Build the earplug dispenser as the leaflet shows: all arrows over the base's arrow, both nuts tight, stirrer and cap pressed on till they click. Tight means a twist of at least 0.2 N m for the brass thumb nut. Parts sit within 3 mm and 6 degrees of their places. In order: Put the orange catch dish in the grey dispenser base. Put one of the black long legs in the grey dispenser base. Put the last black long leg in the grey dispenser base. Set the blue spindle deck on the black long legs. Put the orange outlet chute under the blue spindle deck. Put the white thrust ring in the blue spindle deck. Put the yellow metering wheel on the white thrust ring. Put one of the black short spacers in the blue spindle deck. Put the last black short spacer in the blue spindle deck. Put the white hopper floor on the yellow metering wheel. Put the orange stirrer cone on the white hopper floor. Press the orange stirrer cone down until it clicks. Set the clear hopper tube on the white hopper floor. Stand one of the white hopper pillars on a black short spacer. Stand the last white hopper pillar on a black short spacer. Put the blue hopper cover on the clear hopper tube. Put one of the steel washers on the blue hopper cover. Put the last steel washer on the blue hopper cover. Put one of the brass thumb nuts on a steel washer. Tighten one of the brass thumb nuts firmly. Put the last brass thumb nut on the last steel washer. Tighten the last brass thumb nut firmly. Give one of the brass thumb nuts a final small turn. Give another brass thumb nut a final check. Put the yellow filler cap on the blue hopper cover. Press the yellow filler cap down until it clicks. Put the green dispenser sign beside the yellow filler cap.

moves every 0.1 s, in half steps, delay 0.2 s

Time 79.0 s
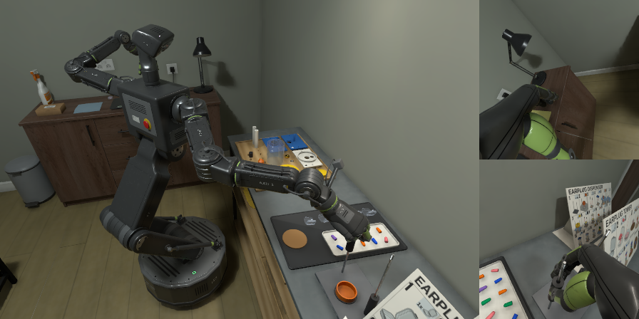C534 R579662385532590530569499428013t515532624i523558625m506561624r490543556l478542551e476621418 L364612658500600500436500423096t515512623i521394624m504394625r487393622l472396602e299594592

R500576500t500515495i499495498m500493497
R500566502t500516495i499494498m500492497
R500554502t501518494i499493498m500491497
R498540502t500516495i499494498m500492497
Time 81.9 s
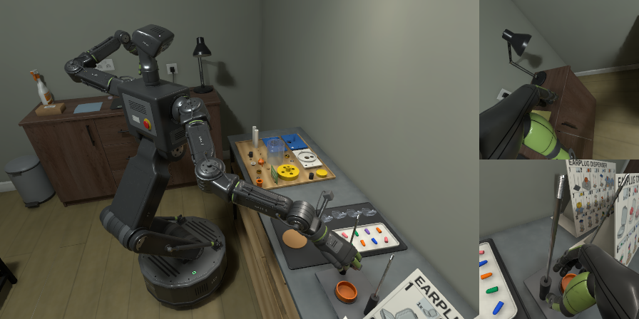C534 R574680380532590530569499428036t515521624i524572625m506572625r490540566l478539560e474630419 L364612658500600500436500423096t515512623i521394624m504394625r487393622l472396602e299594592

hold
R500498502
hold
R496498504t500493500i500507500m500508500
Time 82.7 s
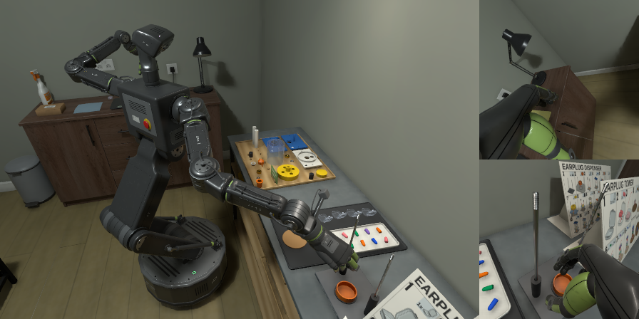C534 R568678379532590530570499429071t515505625i524590626m506590626r490540566l478539560e468629418 L364612658500600500436500423096t515512623i521394624m504394625r487393622l472396602e299594592

R453498559494488502500i500505498
R464498580494486502500
R487498597494484502500
R506500606494484502500
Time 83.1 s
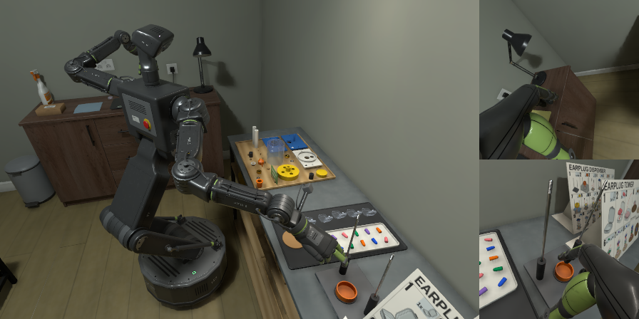C534 R559678388529591528575497433096t515488623i523602625m506606625r490540566l479539560e454627416 L364612658500600500436500423096t515512623i521394624m504394625r487393622l472396602e299594592

R520502607494486502500
R526502605494486502500
R526500607494486502500
R526500605496486502500
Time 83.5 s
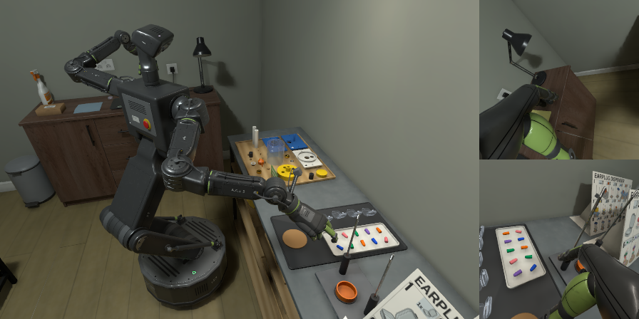C534 R560678410525593527581495442096t515488623i524601626m506606625r490540566l479539560e453625416 L364612658500600500436500423096t515512623i521394624m504394625r487393622l472396602e299594592

R526500605496486502500
R526500605494486502500
R526502605494486502500e546510506
R526502605494486502500e553514509
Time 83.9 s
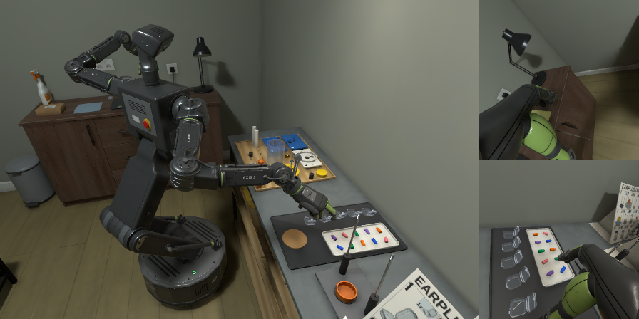C534 R566678432521595525587494451096t515488623i524601626m506606625r490540566l479539560e461626416 L364612658500600500436500423096t515512623i521394624m504394625r487393622l472396602e299594592

R526500605494488502500e559508511
R526500605494488502500e563502513
R526500605494486502500e569502518
R526500605494486502500
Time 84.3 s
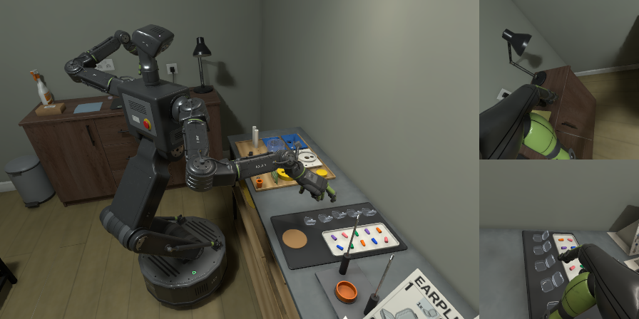C534 R572679458516596523592494461096t515488623i524601626m506606625r490540566l479539560e474628419 L364612658500600500436500423096t515512623i521394624m504394625r487393622l472396602e299594592

R524500607494486500500
R520500607494486500500
R514500607494486502500
R510500606494486502500
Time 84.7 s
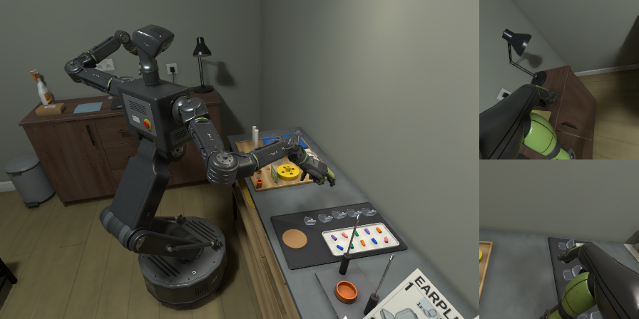C534 R576679480513597520595493471096t515488623i524601626m506606625r490540566l479539560e491625425 L364612658500600500436500423096t515512623i521394624m504394625r487393622l472396602e299594592

R506500606494488502500
R504500606494488502500
R500500608494486502500
R498500608494486502500
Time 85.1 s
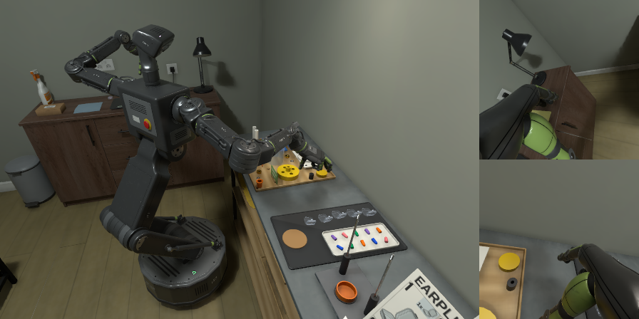C534 R578680500510598517598493480096t515488623i524601626m506606625r490540566l479539560e509619435 L364612658500600500436500423096t515512623i521394624m504394625r487393622l472396602e299594592

R496500608494486500500
R496500606494486500500
R496500606494488502500
R496500608494488502500
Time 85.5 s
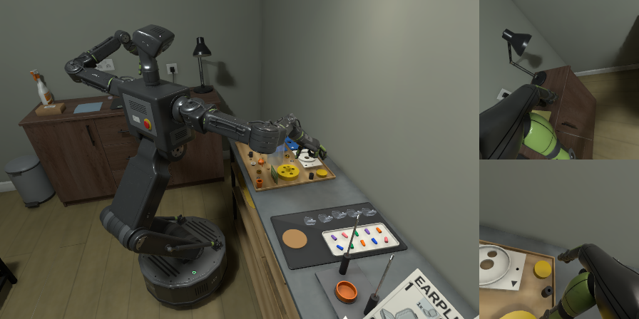C534 R577680523508599513599493490096t515488623i524601626m506606625r490540566l479539560e523612452 L364612658500600500436500423096t515512623i521394624m504394625r487393622l472396602e299594592

R496500608494486502500
R494500604494486502500
R494498604494486500500
R496498604494486500500
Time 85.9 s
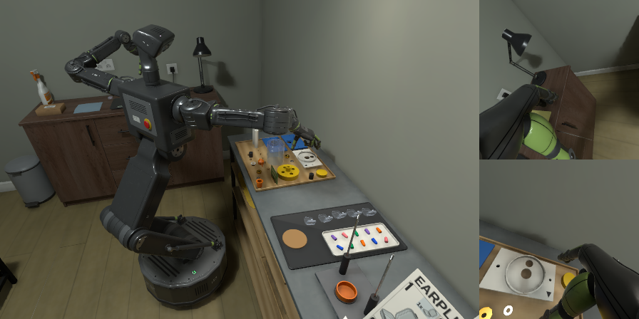C534 R576681549504600508600496501096t515488623i524601626m506606625r490540566l479539560e532607473 L364612658500600500436500423096t515512623i521394624m504394625r487393622l472396602e299594592

R496498604496488502500
R496500604496488502500
R496502604494486500500
R495504600494486500500
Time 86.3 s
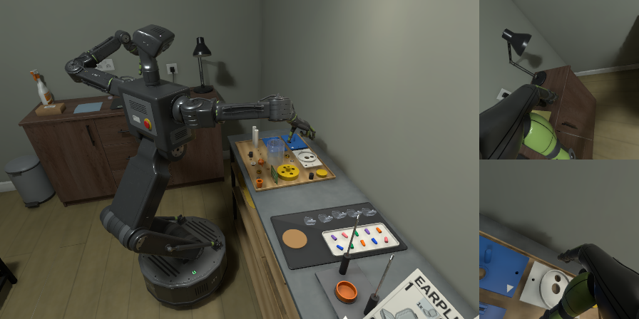C534 R575681569502600505599497510096t515488623i524601626m506606625r490540566l479539560e535607495 L364613658500600500436500423096t515512623i521394624m504394625r487393622l472396602e299594592

R495510590496488500500
R496518578498490500500
R497530554498494500500
R498534534498496500500
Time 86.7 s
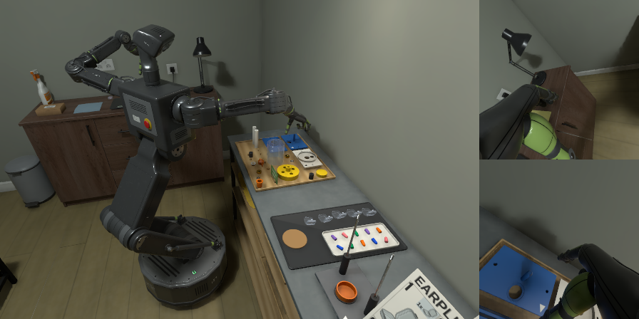C534 R574684592501600500598499520096t515488623i524601626m506606625r490540566l479539560e532610515 L364613659500600500436500423096t515512623i521394624m504394625r487393622l472396602e299594592

R501530516e489512527
R502524504
hold
hold
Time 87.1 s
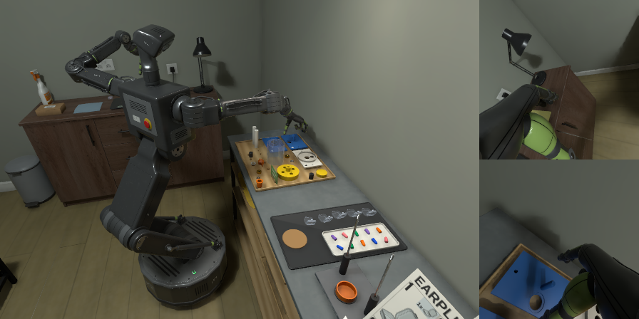C534 R574691597501600499597499522096t515488623i524601626m506606625r490540566l479539560e530614522 L364613659500600500436500423096t515512623i521394624m504394625r487393622l472396602e299594592

hold
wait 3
R500500494
R500500492
hold
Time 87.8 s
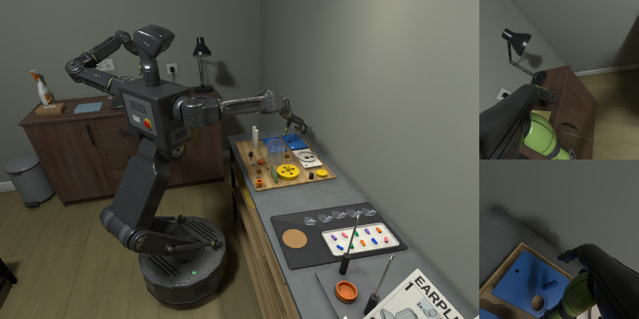C534 R574691597501600499597499522096t515488623i524601626m506606625r490540566l479539560e530614522 L364613659500600500436500423096t515512623i521394624m504394625r487393622l472396602e299594592

hold
hold
hold
hold
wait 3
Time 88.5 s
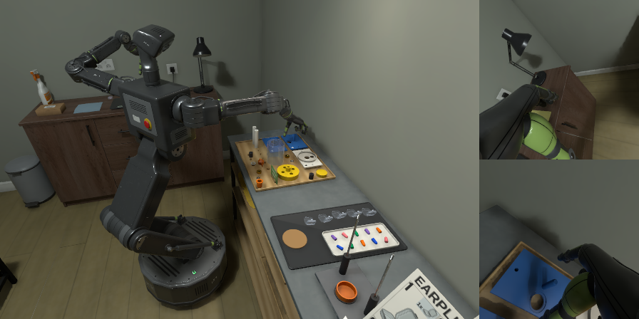C534 R574691596501600499597499522096t515488623i524601626m506606625r490540566l479539560e530614521 L364613659500600500436500423096t515512623i521394624m504394625r487393622l472396602e299594592

R498506500
R496516500500498500500
R496528500
R498532500
R500534500
R500530498
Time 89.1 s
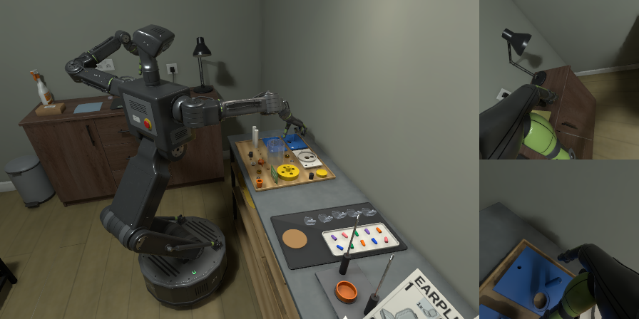C534 R573696597501600499597499523096t515488623i524601626m506606625r490540566l479539560e529617523 L364613659500600500436500423096t515512623i521394624m504394625r487393622l472396602e299594592

R500522498
R500514498
R500510496i500505498
hold
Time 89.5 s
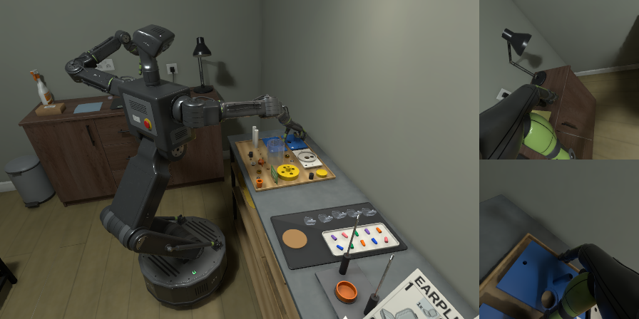C534 R573701597501600500597499523096t515488623i524603625m506606625r490540566l479539560e528621524 L364613659500600500436500423096t515512623i521394624m504394625r487393622l472396602e299594592

Ri500505498
hold
Ri500503499
R500498498
Rt500505501i500496500m500495500
hold
Ri500497500m500495500
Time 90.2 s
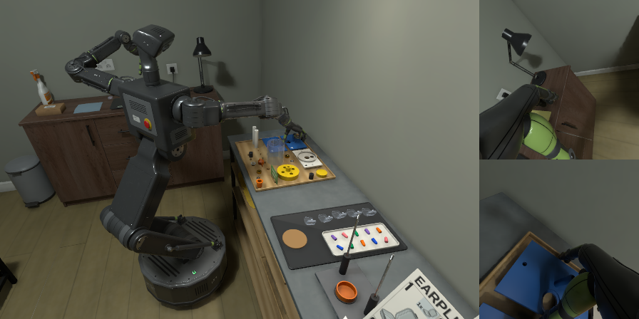C534 R573703597501600499597499523096t515489623i523602626m506604625r490540566l479539560e528621524 L364613659500600500436500423096t515512623i521394624m504394625r487393622l472396602e299594592

Ri501503499m500495500
Rm500495500
Rt500508502i500502499m500499500
Rt500515503i500497501m500496501r500500499l500500499
Rt500523504i499493502m500491501r500500497l501500497
Rt501527503i500491502m500488500
Ri500490502m500487500r500500497
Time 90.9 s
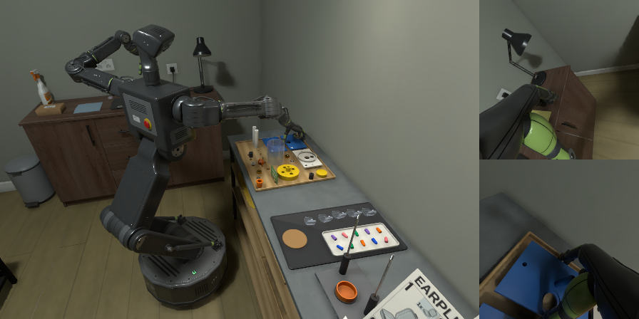C534 R573703597501600499597499523096t515490623i523602626m506601625r490540565l478539559e528621524 L364613659500600500436500423096t515512623i521394624m504394625r487393622l472396602e299594592

Rt501525503r500500497l501500497
Rt501524503
Rr500500497
R500496498r500500497l500500498
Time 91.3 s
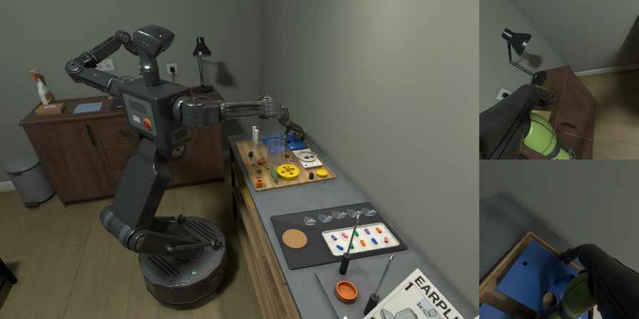C534 R573703597501600499597499523095t515491624i524601626m507601625r490540561l479539556e528621524 L364613659500600500436500423096t515512623i521394624m504394625r487393622l472396602e299594592

R502484498
R502470496
R501454488r500501498l500501498
R503444474e514458465
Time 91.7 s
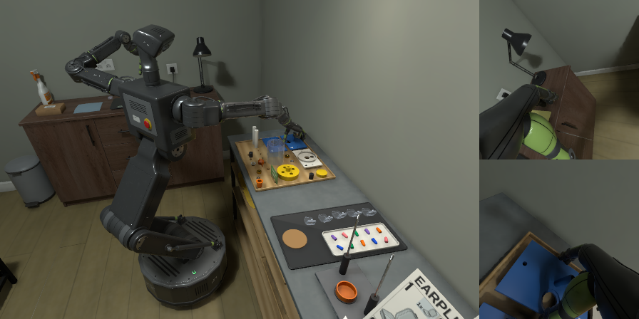C534 R573700597501600499597499523095t515491624i524601626m507601625r490540558l479539553e529620523 L364613659500600500436500423096t515512623i521394624m504394625r487393622l472396602e299594592

R503442452502498500500
R506448428i499490503r499501499l500501499
R505456408500498500500
R507458398500498500500
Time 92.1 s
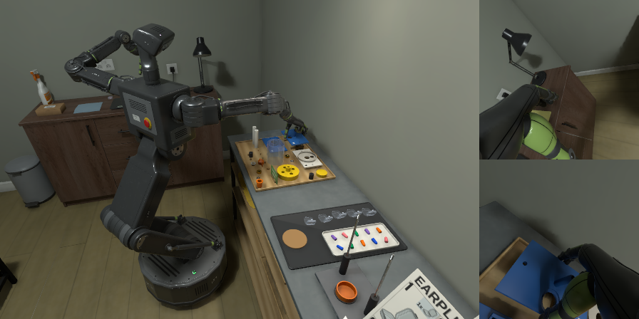C534 R574690590502600500597498524095t515491624i524601626m507601625r491541557l479540551e533611511 L364613659500600500436500423096t515512623i521394624m504394625r487393622l472396602e299593591

R506462394500498502500t501523503r500502499l500501500
R506464396500498502500
R505464398500496500500e488484392
R504464396
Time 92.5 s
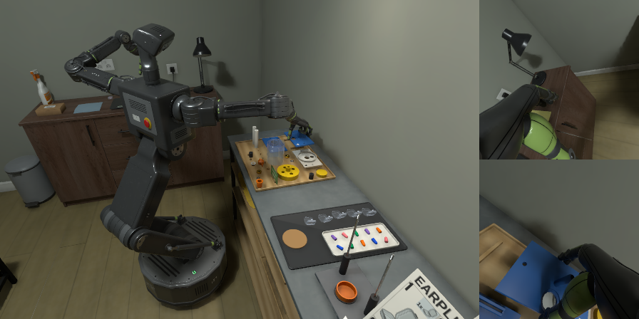C534 R575682568501600500597499525095t515491624i523601626m507601625r490542556l478541551e534607487 L364612658500600500436500423096t515512623i521394624m504394625r487393622l472396602e299593592

R504464394498498502500
R506462394498498502500
R506466396
R507466398500498500500
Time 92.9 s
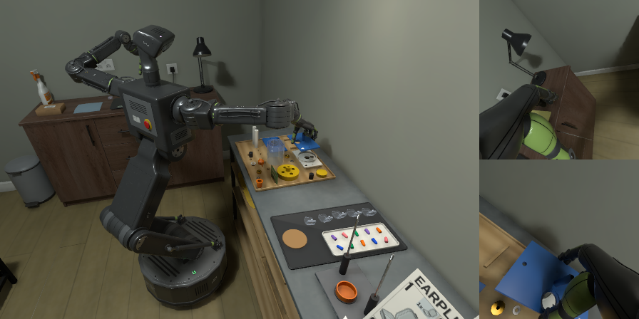C534 R577673543501600500596499527095t515491624i523601626m507601625r490543556l478542551e529607464 L364612658500600500436500423096t515512623i521394624m504394625r487393622l472396602e299594592

R505464398500496500500
R505464398
R505468402
R505474412498498500500
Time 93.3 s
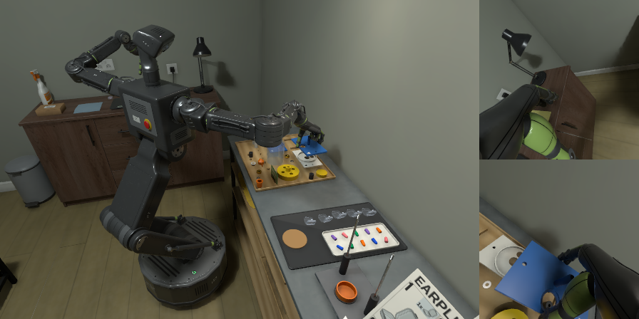C534 R577667523502600500596498529095t515491624i523601626m507601625r490543556l478542551e517614444 L364612658500600500436500423096t515512623i521394624m504394625r487393622l472396602e299594592

R506480422t499523503i499489503
R505488440
R504500458
R503506474500498502500e483514487
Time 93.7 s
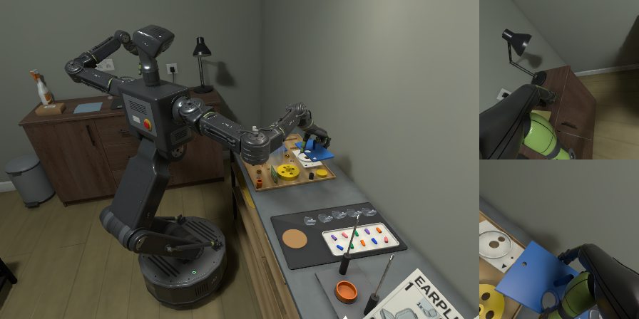C534 R579662503502600500595499530095t515491624i523600626m507600625r490543556l478542551e508619435 L364612658500600500436500423096t515512623i521394624m504394625r487393622l472396602e299594592

R503508490t501515499m500495500e494512496
R502502500500500500500t501509498i501500499m500497500
R500500502t500486498i501511497m500495500r500497510l501497509
Rt500493499i501511497m500495500
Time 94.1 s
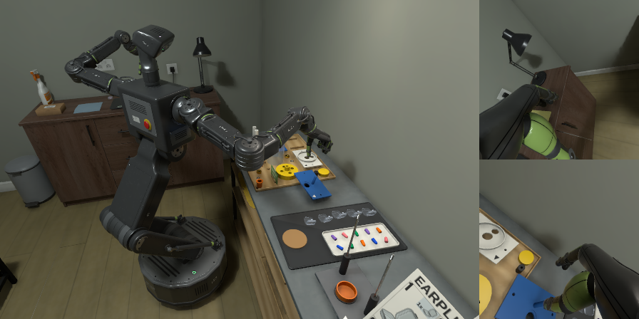C534 R579663499501600500595499531057t515517626i522589629m506588625r490543556l478542551e506621434 L364612658500600500436500423096t515512623i521394624m504394625r487393622l472396602e299594592

Rt500504499i501511497m500495500r500498509
Rt500500499i501507497m500495500
Rt500503500i501505498m500495500
Rt500503500i500505498m500495500
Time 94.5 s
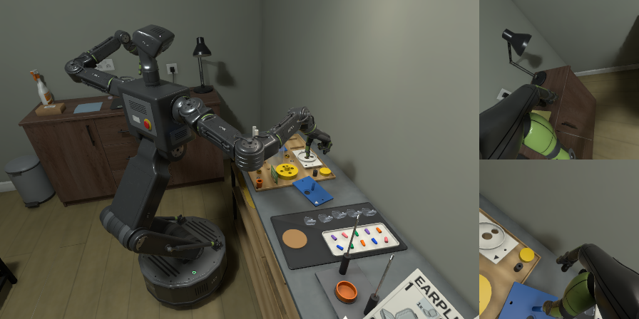C534 R579663499501600500595499531059t515515625i523594628m506582625r490540566l479539560e506621433 L364612658500600500436500423096t515512623i521394624m504394625r487393622l472396602e299594592

Rt500504500i500509498m500495500
Rm500495500
Rt500503500m500495500
Rm500495500
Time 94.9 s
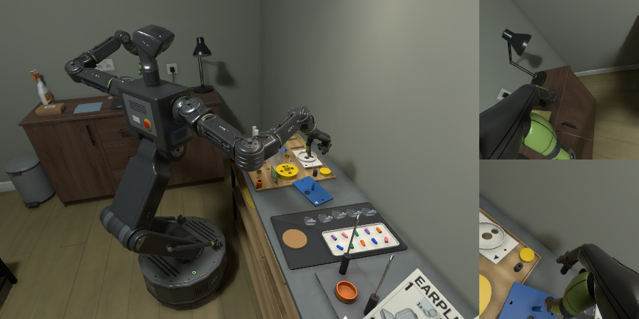C534 R579663500501600500595499531055t515517625i523598627m506576625r490540566l479539560e506621433 L364612658500600500436500423096t515512623i521394624m504394625r487393622l472396602e299594592

Rt500503500m500495500
Rt500503500m500495500
Rt500503500m500495500
Rt500503500m500495500
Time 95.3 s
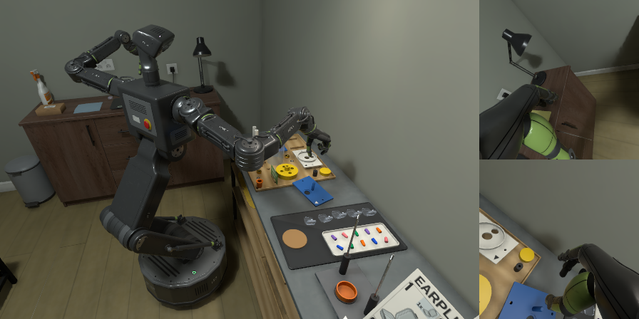C534 R579663500501600500595499531051t515519625i523602626m506570625r490540566l479539560e506621433 L364612658500600500436500423096t515512623i521394624m504394625r487393622l472396602e299594592

Rt500503500m500495500
Rt500503500m500495500
Rt500503500m500495500
Rt500504500m500495500
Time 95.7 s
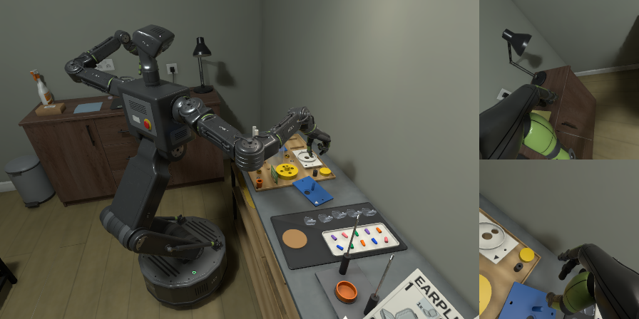C534 R579663500501600500595499531045t515523625i523602626m506564625r490540566l479539560e506621433 L364612658500600500436500423096t515512623i521394624m504394625r487393622l472396602e299594592

Rt500504500m500495500
Rt499504500m500495500
Rt499504500m500495500
Rt500504500m500495500
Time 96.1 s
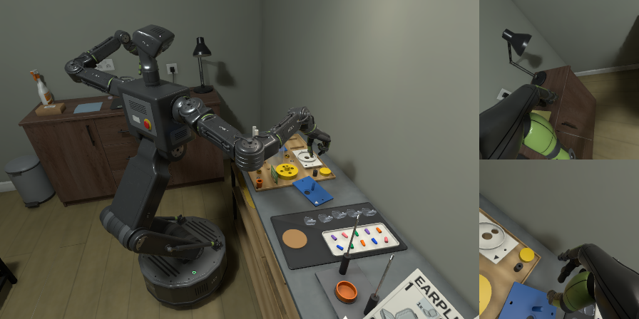C534 R579663500501600500595499531038t516527625i523602626m506558625r490540566l479539560e506621433 L364612658500600500436500423096t515512623i521394624m504394625r487393622l472396602e299594592

Rt500504500m500495500
Rt500504500
Rt500504500
Rt500505500
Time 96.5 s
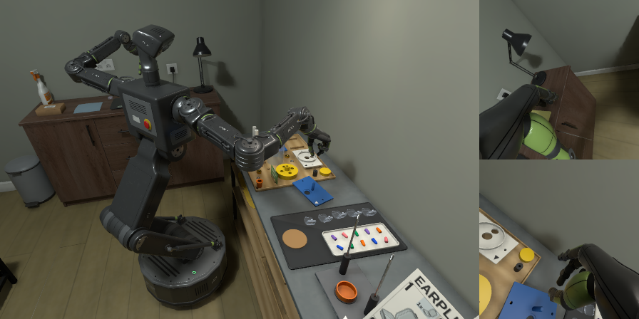C534 R579663500501600500595499531029t515532625i523602626m506551626r490540566l479539560e506621433 L364612658500600500436500423096t515512623i521394624m504394625r487393622l472396602e299594592

Rt500505500
Rt500505500
Rt500505500
Rt500505500
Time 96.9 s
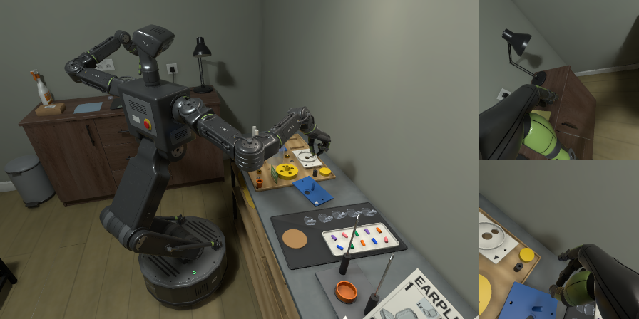C534 R579663500501600500595499531024t515537625i523602626m506551626r490540566l479539560e506621433 L364612658500600500436500423096t515512623i521394624m504394625r487393622l472396602e299594592

Rt500504498i500499500m500498499
Rt501511495i500495501m499495497r500500498l500500498
Rt500502500i500498500m500499500r499500500l500500499
Ri501502499r500500501
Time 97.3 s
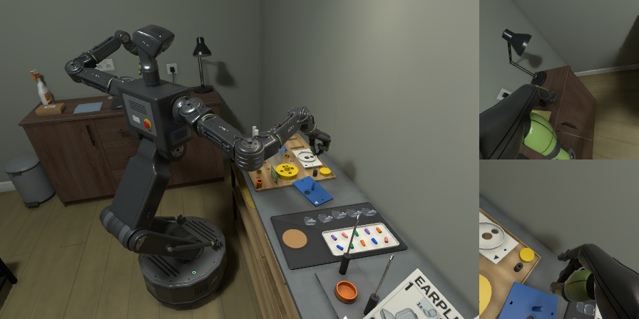C534 R579663500501600500595499531019t515541624i523600626m506551626r490540566l479539560e506621433 L364612658500600500436500423096t515512623i521394624m504394625r487393622l472396602e299594592

Ri501505498r500500501l500500501
Rt499501500i501505498m500500499
Ri500504498
Ri500506498m500499499
